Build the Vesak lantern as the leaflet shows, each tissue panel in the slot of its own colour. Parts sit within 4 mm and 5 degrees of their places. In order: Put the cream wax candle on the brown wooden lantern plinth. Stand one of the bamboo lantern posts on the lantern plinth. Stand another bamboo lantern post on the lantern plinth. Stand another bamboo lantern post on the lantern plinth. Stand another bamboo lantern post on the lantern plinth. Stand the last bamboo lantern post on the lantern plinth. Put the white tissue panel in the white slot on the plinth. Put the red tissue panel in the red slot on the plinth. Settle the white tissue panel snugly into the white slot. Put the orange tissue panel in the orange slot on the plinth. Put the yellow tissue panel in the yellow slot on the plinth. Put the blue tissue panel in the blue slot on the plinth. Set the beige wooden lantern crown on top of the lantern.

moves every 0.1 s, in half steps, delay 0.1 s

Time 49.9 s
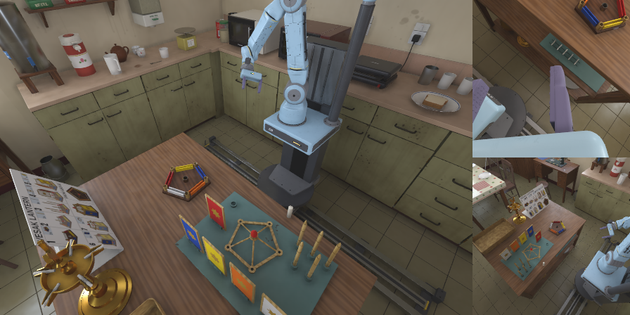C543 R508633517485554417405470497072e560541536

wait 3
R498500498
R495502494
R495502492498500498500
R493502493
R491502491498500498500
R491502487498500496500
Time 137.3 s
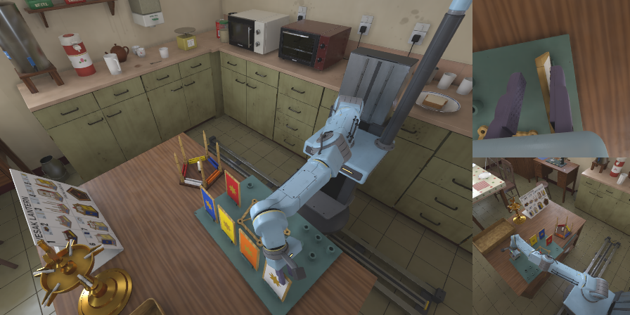C543 R533672307524585454423488437028e576625390

R507502507504500496500
hold
hold
R500500500500500500479
hold
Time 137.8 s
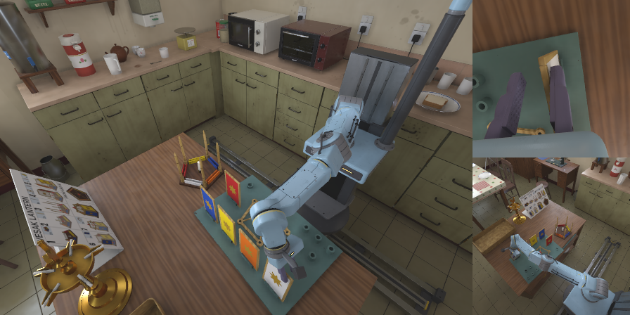C543 R534672309527586456423492437028e577625390

hold
hold
hold
R500500500500500500497
hold
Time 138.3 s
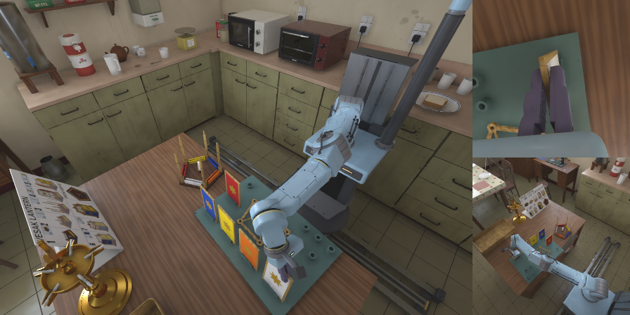C543 R534672309527586456423492437005e577625390

hold
hold
hold
R502490500
R502478500
R502466502
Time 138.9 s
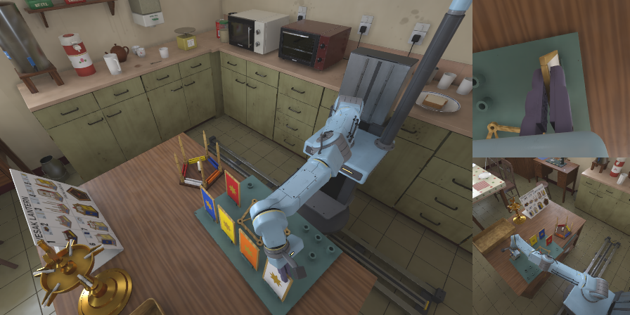C543 R534672309527586456423492437004e577624390

R503458506500498500500
R512438521502490500500
R522422538502484498500
R525416554502476498500e533426507
R526418564504470498500
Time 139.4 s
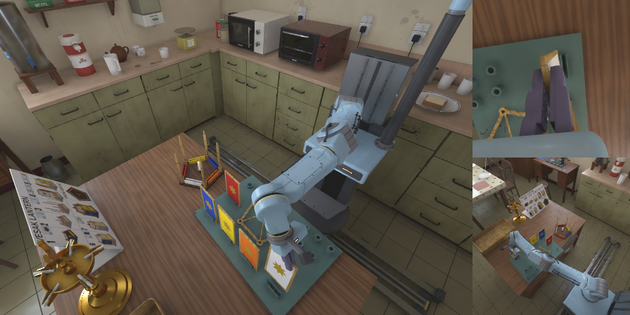C543 R537657313530586458427493432004e580613391

R521418570506468497500
R515418573504468498500
R507418574504468498500
R501418574506468497500
R493418573506470497500
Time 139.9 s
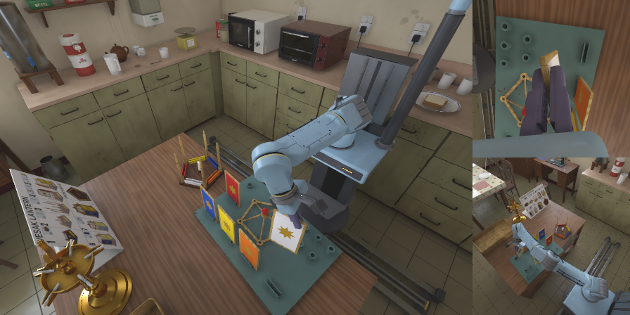C543 R542635332542586471449496414004e584594398

R489424569504470498500
R487438555502476498500
R490456539502484498500
R494478521502490500500
R499494508
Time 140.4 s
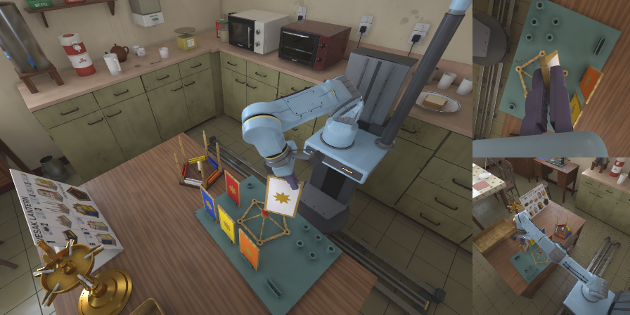C543 R540617348549586484471498404004e577586407

hold
hold
hold
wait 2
R498500500
hold
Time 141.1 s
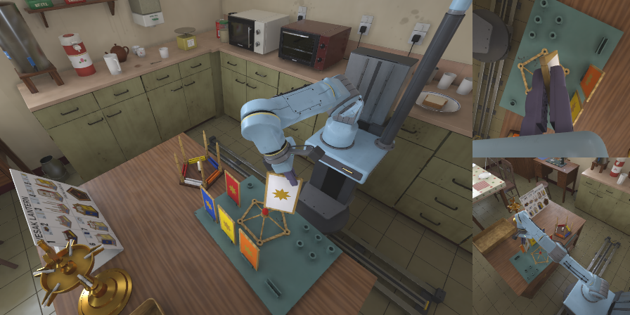C543 R539616349549586485473499404004e576586408

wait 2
B500499500
B500495500
B500488500
B500480500
B500472500
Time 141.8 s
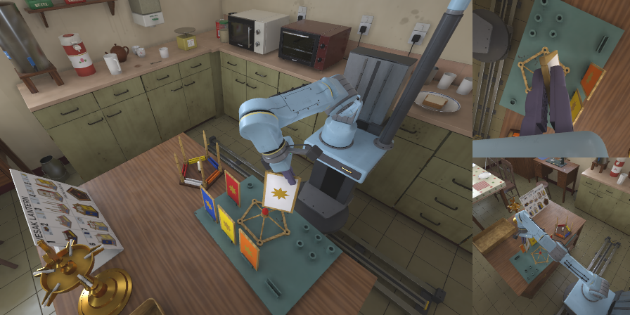C543 R538616350549586485473499404004e574586410

B500464500
B500457500
B500451500
B500446500
B500441500
